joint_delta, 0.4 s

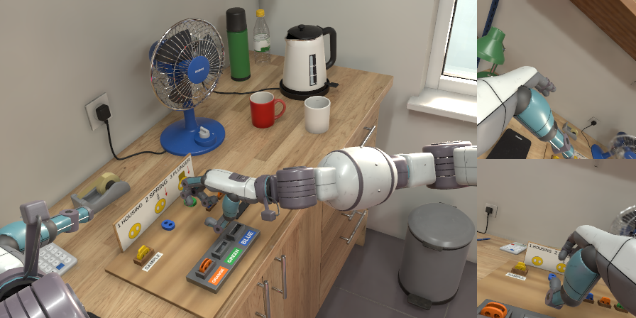R joints 59 43 -44 114 0 -56 76, 819 -164 100, 60 23 -77, 80 -21 56, 27, tips 24 25 133, 25 91 135, 9 54 93. L joints 75 34 -5 104 60 -76 73, 814 240 457, 31 -87 -37, -94 -34 1, 119, tips 21 13 152, 30 -130 154, 6 -130 154. Torso joints 479. Camera 357 549 873, 35 -72 -60, -92 -38 -8

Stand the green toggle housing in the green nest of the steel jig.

R684603343394876688137500t500500500i500500499m500500500
